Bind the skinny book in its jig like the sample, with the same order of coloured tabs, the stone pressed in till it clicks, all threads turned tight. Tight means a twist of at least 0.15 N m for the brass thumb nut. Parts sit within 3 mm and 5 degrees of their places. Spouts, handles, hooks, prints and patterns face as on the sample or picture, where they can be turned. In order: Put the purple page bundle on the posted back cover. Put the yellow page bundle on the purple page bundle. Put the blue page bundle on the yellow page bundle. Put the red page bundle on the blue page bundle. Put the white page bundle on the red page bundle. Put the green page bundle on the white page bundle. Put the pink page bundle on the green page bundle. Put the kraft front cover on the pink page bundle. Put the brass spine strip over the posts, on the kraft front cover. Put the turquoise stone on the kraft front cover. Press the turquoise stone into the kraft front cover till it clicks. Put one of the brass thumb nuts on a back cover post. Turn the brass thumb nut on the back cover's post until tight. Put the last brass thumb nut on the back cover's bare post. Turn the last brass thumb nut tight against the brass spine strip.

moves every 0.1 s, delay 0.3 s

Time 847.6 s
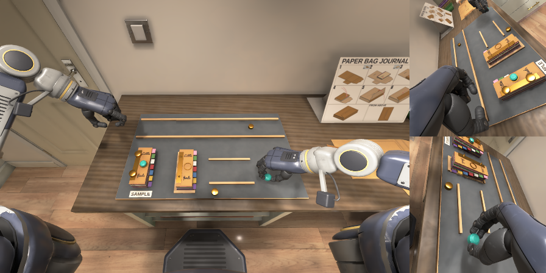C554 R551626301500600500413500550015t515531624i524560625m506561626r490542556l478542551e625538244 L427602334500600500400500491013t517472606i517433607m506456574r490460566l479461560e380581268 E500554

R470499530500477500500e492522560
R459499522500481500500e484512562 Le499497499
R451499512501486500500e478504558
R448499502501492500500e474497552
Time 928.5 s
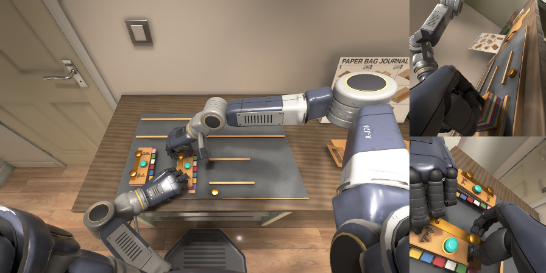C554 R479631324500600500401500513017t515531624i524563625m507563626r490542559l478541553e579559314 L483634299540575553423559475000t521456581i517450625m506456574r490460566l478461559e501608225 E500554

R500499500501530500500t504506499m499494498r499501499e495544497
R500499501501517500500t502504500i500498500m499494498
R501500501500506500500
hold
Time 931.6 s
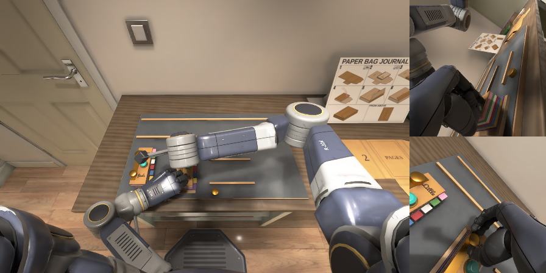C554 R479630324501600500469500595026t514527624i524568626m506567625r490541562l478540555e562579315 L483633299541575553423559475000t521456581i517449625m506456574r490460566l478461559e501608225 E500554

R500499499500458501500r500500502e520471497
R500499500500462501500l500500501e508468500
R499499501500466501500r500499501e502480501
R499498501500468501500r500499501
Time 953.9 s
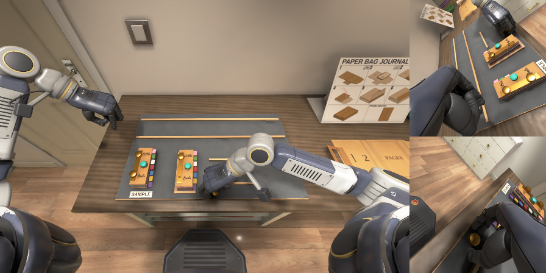C554 R510642294500600500403500474029t515525624i524569626m506568626r490540566l478539559e606597279 L427603334501600500400501492000t521456581i517452624m506456574r490460566l478461559e384587270 E500554

Rt500504500i500493500m500494500
Rt500503499i499497499m500498499
Rt501510497i499496498m500497498r500501498l501501499
Rt502516495i499494497m500495497r500500497l501501497
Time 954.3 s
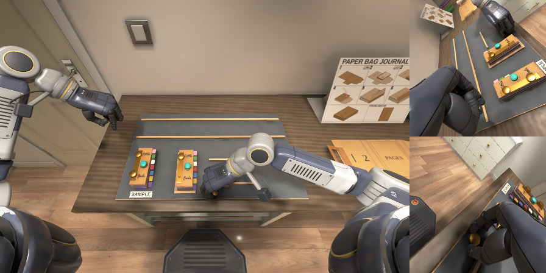C554 R510642294500600500403500474019t515529625i524562626m506562626r490540566l478539559e606597279 L427603334501600500400501492000t521456581i517452624m506456574r490460566l478461559e384587270 E500554

Rm500494497
R500497499t501515496i498491498m500493497r500500497l500500498
R500491499r500500497l500500498
R501483499i498491497l500500498
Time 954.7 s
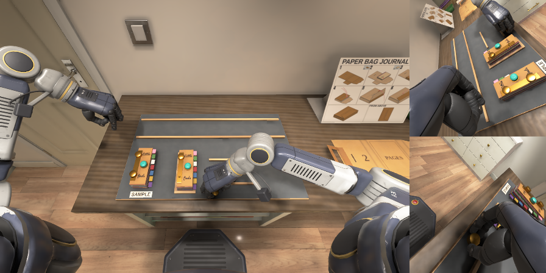C554 R510642294500600500403500474016t515530624i524562626m506561626r491540565l479539558e606597279 L427603334501600500400501492000t521456581i517452624m506456574r490460566l478461559e384587270 E500554

R501475499r500500497l501501498
R499469499500498500500
R495465500500495500500r499500497l500501498
R485471504500486500500
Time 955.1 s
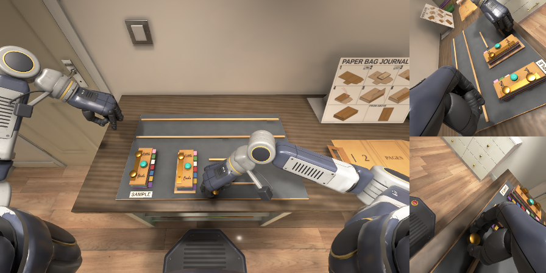C554 R510638294500600501403500474016t515530624i524561626m506561625r491540561l479540555e607596280 L427603334501600500400501492000t521456581i517452624m506456574r490460566l478461559e384587270 E500554

R471486509500474500500e461486548
R461497513500466500500i499492498r500501499l500501498e446486552
R458500513500463500500e437487547
R459500512500463500500e433487538
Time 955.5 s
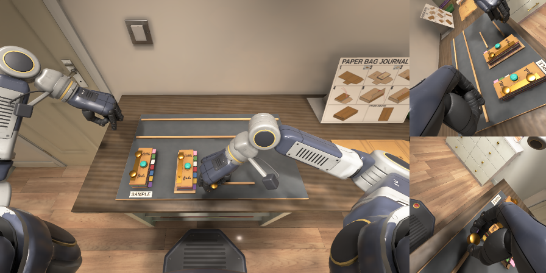C554 R505624296500600501409500459016t515530624i524561626m506561625r490540558l479541552e597589295 L427603334500600500400501492000t521456581i517452624m506456574r490460566l478461559e384587270 E500554

R461501511500464500500r500501499e431485529
R468504509500471501500
R479509505500481501500
R491510502501490500500t502515495i498492497r500502499
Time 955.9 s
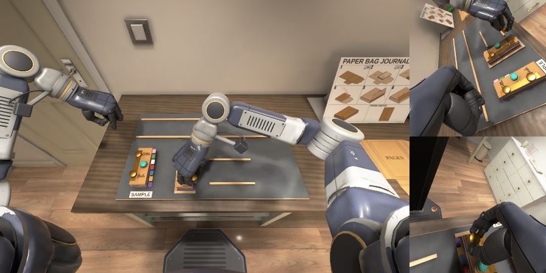C554 R490624301500600500438500422016t515530624i524561626m506561625r490541557l478542551e577584309 L427602333501600500400501492000t521456581i517452624m506456574r490460566l478461559e384587270 E500554

hold
hold
R501500499
hold
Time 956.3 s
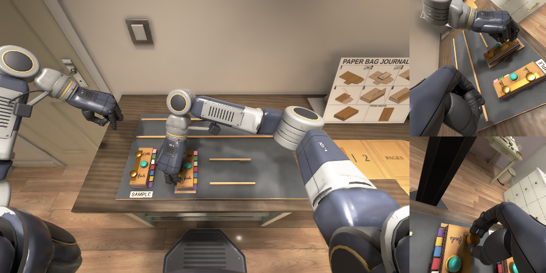C554 R479627304500600500465500406016t515530624i524561626m506561625r490542556l478542551e559582314 L427603333501600500400501492000t521456581i517452624m506456574r490460566l478461559e385587270 E500554

R500501499
R501503500
R502503500
R502502499500500501500
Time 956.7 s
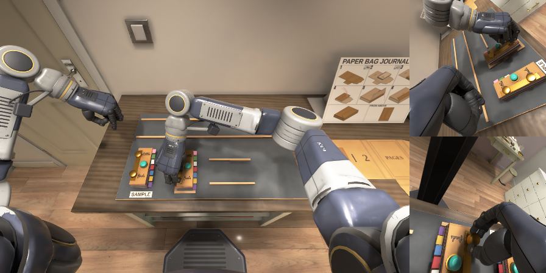C554 R479627304500600500466500406016t515531624i524561626m506561625r490543556l478542550e558582314 L427603333501600500400501492000t521456581i517452624m506456574r490460566l478461559e384587270 E500554

R501502499
R501502499
R501502499
hold
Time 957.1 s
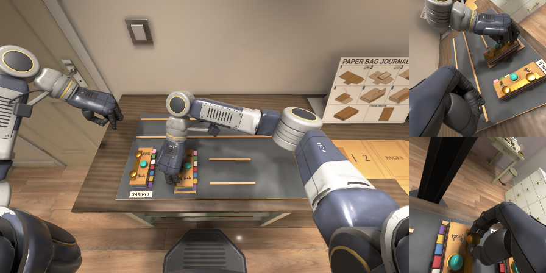C554 R479628304500600500466500406016t515531624i524561626m506561625r490543556l478542550e559583314 L427603333501600500400501492000t521456581i517452624m506456574r490460566l478461559e384587270 E500554

hold
hold
R501501499 L509502498498502499500e499495503
R501503499500503500500 L518505498497506497500e500493507
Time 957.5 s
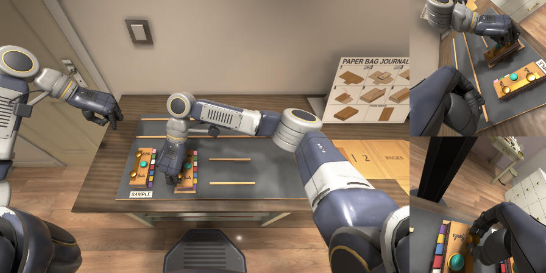C554 R479629304500600500466500406016t515531624i524561626m506561625r490543556l478542550e559583314 L427603333501600500400501492000t521456581i517452624m506456574r490460566l478461559e384587270 E500554

R501502499500522500500 L529508498495511495500e506498515
R501500499500542500500 L540512498493514492500e514505524
R502500500500551500500 L549515498493517489500e520511527
R502500500500553500500 L553515497493519488500e525514529
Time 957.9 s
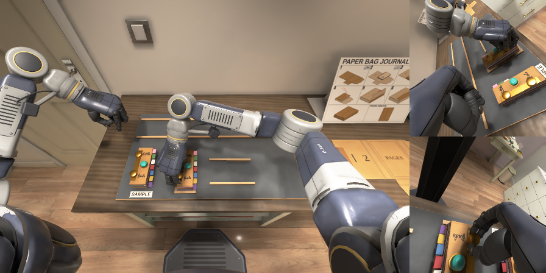C554 R479630304500600500460500408016t515530624i524561626m507561625r490543556l478542550e559584313 L432604333504600497400503498000t521456581i517452624m506456574r490460566l478461559e384586271 E500554

R501500499500551500500 L551515497493518487500e527514528
R501500499500548501500e523512485 L548515497494517487500e528513526
R501500499500546500500 L546515497495516487500e529512524
R501500499500546500500e502517490 L546515497496515487500e532512523
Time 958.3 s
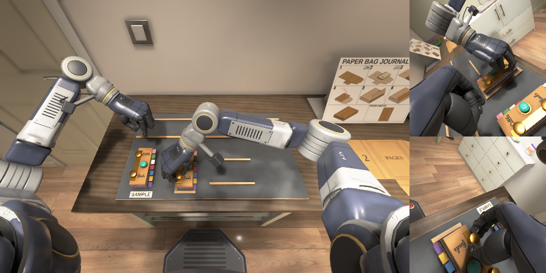C554 R479630304500600500405500469016t515531624i524561626m507561625r490543556l478542550e579588307 L456611332519596481406523525000t521456581i517452624m506456574r490460566l478461559e395591285 E500554

R501500499500547500500 L544517498497514487500e533511520
R501500499500549500500 L539520498498513488500e532510517
R501500499500551499500 L529524497498509491500e526509512
R501500499500553499500t503514496 L515526498499504495500
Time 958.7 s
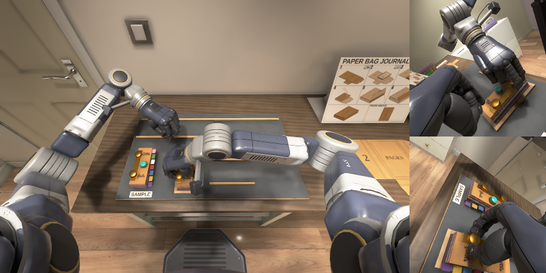C554 R479630304500600500404500528016t515531624i524561626m507561625r490543556l478542550e582593303 L474617330530591470419541542000t521456581i517452624m506456574r490460566l478461559e404595292 E500554

R500500499501552499500 L504525498
R500500499501549499500 L500517499501500500500
R501500499500544499500e452501501 L500510499
R501500499500528499500e471491507 L500507499
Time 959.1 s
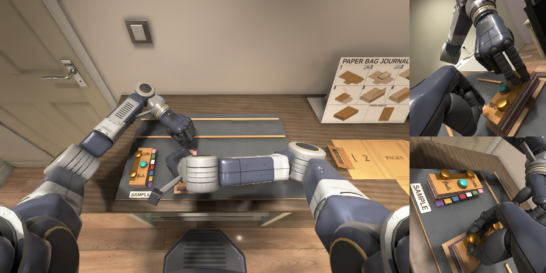C554 R479630304499600499450500586016t515531624i524561626m507561625r490543556l478542550e568602301 L484628330536586464429550549000t521456581i517452624m506456574r490460566l478461559e415599297 E500554

R501500499500511499500 L501506499
L501504499
Li499497501
hold
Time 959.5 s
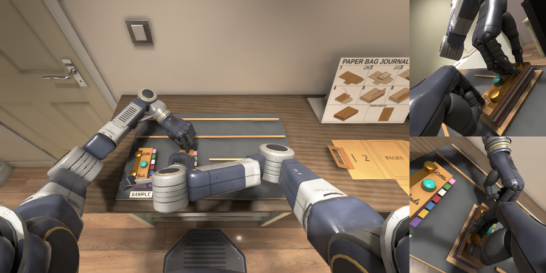C554 R479630304500600500500500600016t515531624i524561626m507561625r490543556l478542550e549604302 L484633330536586464429550549000t521456581i517452624m506456574r490460566l478461559e417601296 E500554

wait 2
Li500499501
hold
Li500501500
Rt501508498i499495499m500497499 Li500503499
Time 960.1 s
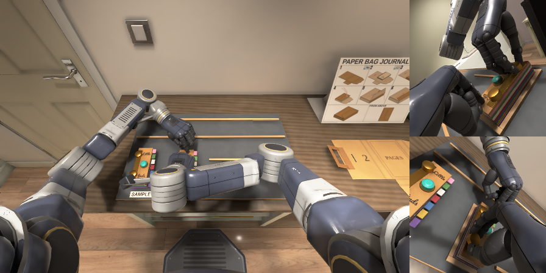C554 R479631304500600500500500600016t515531624i524561626m507561625r490543556l478542550e549604302 L484633330536586464429550549000t521456581i517451625m506456574r490460566l478461559e417601296 E500554

Rt500501500i500499500m500499500
Rt500499500i500501500m500501500
Rt500497500i500503500m500503500 Li500503499
Rt500496500i500504500m500504500
hold
Rt500499500i500503500m500504500r500498502l500499502
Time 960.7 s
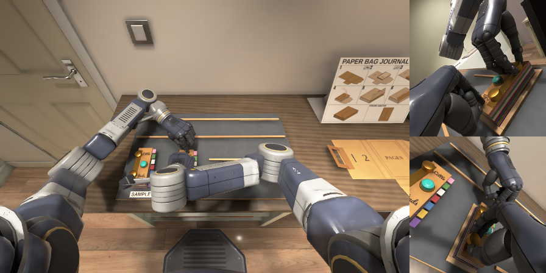C554 R479630304500600500500500600018t515529624i524563626m507562626r490543556l478542550e549604302 L484633330536586464429550550000t521456581i517452625m506456574r490460566l478461559e417601296 E500554

Rr500499504l500499503
Rr500497505l501498506
Rr500499506l500499504
R501498500500490500500
